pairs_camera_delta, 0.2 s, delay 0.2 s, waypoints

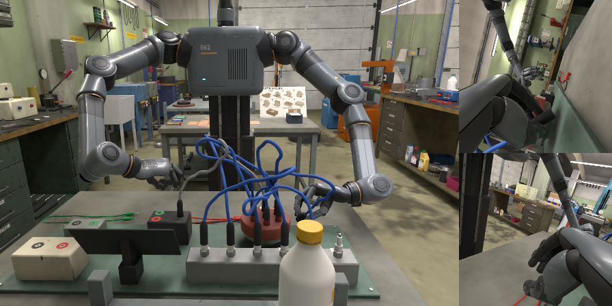R -188 94 930, 21 69 70, 90 -42 14, 21, tips 17 28 123, 25 66 125, 6 66 124, -13 40 67. L 208 175 862, -68 70 -22, 73 63 -26, 10, tips 16 -33 123, 25 -60 124, 6 -59 124, -13 -42 57. Base. Camera 473, -1 -96 -28

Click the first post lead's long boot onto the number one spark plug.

R: position x=+0 y=-1 z=+0 rotation rx=+0.1 ry=+0.3 rz=+0.0 grip=+1 thumb thumb_x=+0 thumb_y=+1 thumb_z=+0 index index_x=+0 index_y=+0 index_z=+0 middle middle_x=+0 middle_y=+0 middle_z=+1 ring ring_x=+0 ring_y=+0 ring_z=+0 | L: position x=+11 y=-29 z=-21 rotation rx=-6.8 ry=-5.9 rz=-3.3 grip=-10 thumb thumb_x=+5 thumb_y=-32 thumb_z=-15 index index_x=-1 index_y=+17 index_z=-7 middle middle_x=+0 middle_y=+15 middle_z=-8 ring ring_x=+0 ring_y=+0 ring_z=+0 | base forward=+0 left=+0 turn_left=+0.0
